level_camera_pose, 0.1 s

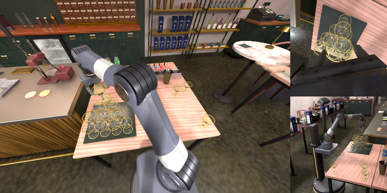R -286 427 444, -5 100 5, 71 0 71, 83. Base. Head -7 48. Camera 777, 0 74 67, 100 0 0
R428607361495600505571500571083 B500500500 E500500

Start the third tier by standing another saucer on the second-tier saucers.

R429607361495600505571500571080
